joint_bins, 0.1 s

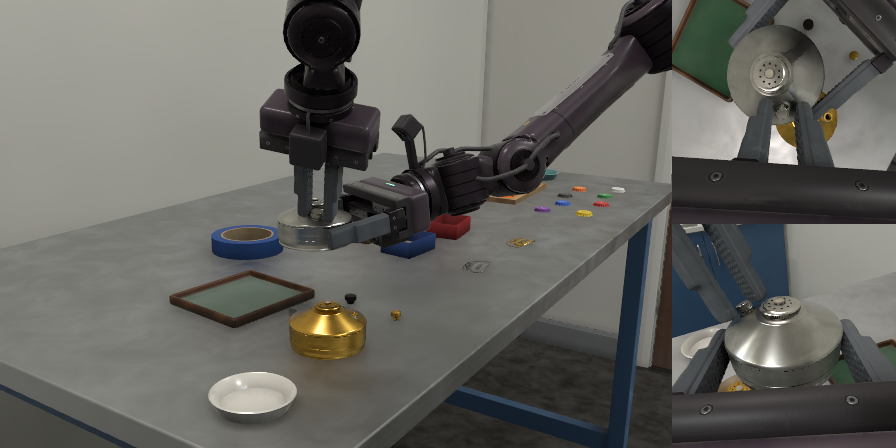R joints 64 19 -113 74 25 13 -108, 550 152 968, 33 93 -14, 94 -34 -1, 84. L joints 103 55 -117 108 -47 -1 -107, 526 179 1002, 29 -30 -91, -91 -38 -16, 18. Torso joints 820. Camera 28 767 1184, 61 -75 -25, -78 -63 0

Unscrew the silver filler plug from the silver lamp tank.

128 128 128 128 128 128 128 171 128 128 128 128 128 128 128 0 128
